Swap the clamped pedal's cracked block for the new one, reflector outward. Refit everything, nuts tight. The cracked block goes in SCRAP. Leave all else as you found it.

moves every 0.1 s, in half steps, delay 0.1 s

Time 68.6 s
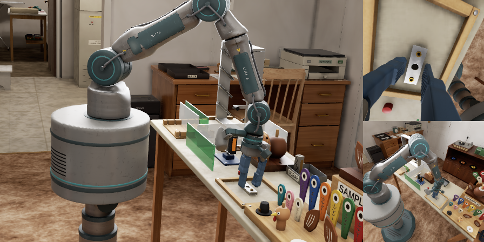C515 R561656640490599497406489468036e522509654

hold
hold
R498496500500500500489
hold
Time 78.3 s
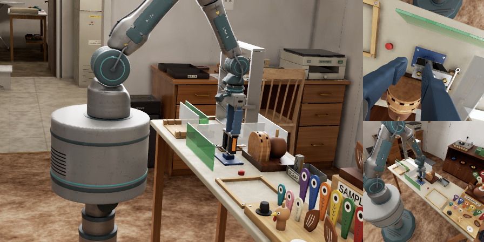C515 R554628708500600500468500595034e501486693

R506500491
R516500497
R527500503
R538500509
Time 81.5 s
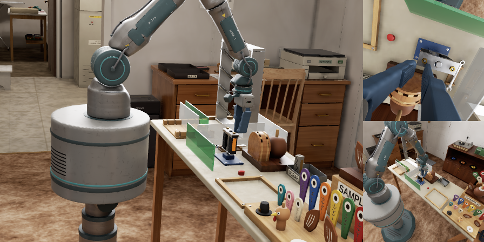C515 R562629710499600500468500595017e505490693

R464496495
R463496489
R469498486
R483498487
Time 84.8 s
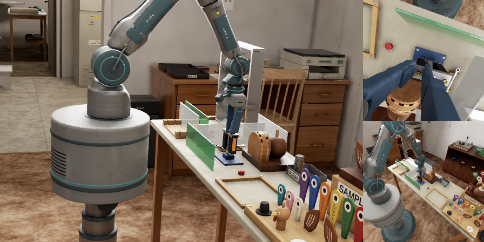C515 R554629708500600500468500595017e501487693

R518498496
R529498504
R540498508
R537498509
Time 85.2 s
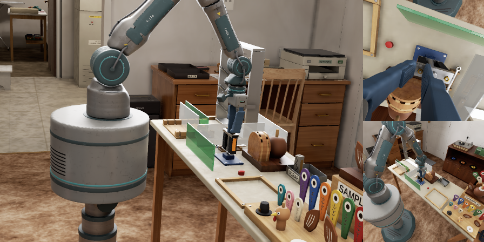C515 R556629708500600500468500595017e503488693

R526498509
R506498509
R478498502
R464496493
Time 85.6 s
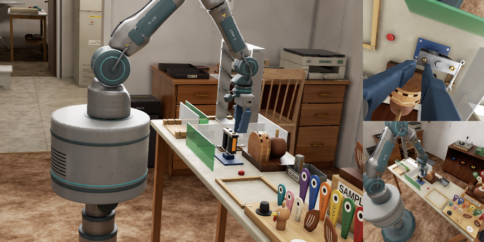C515 R562629710499600500468500595017e505490694

R463496487
R469496488
R480490492
R490484500
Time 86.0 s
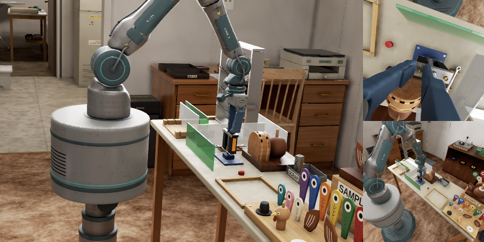C515 R555629709500600500468500595017e501487693

R491484516
R488488531
R482492544
R478496553
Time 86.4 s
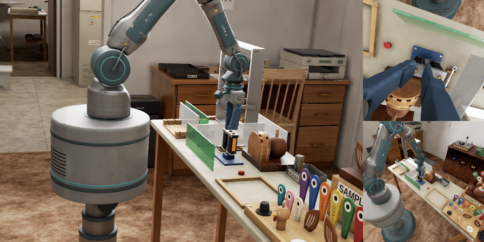C515 R553626710500600500468500595017e499485694

R479498549
R485500538
R492506520
R495512505
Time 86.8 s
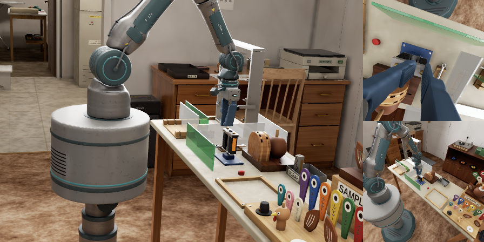C515 R549626722500600500468500595017e497485699

R501512494
R506506491
R518500496
R531500502
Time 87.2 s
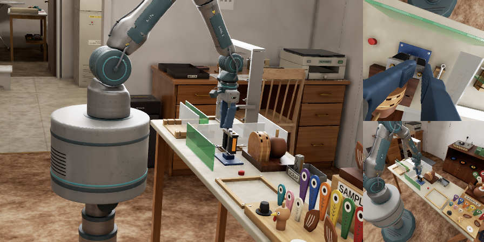C515 R549628722500600500468500595017e498487700

R542500506
R540498508
R524498507
R503498505
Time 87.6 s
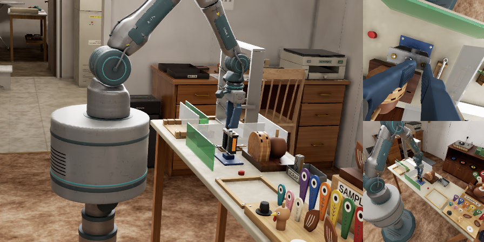C515 R556629724499600500468499595017e502490701

R478498500
R464496493
R463496487
R469496488
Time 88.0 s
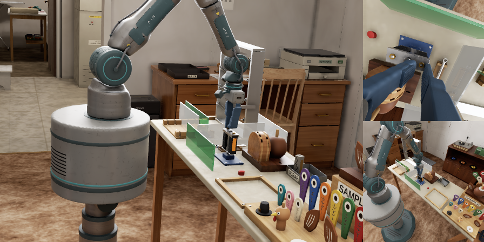C515 R553629724500600500468500595017e500488701

R483498487
R500498490
R516498497
R529498502
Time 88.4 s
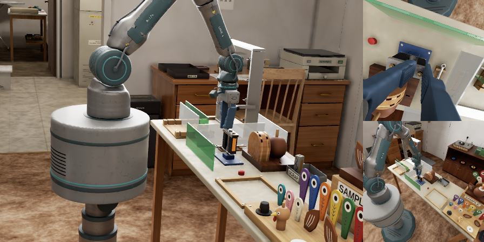C515 R549629722500600500468500595017e499487700

R540498508
R542498508
R524498507
R503498505
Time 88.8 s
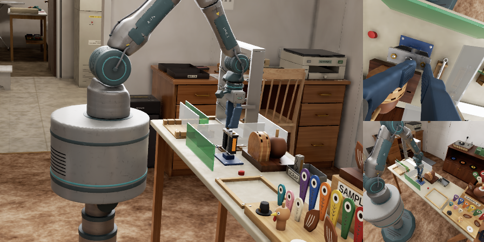C515 R555629724499600500468499595017e502490701

R480498500
R466496495
R463496489
R469496488
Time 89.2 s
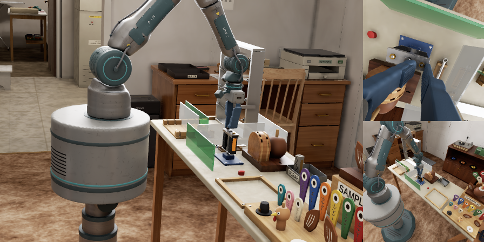C515 R554629724500600500468500595017e500488701

R483498487
R500498488
R516498497
R529498502
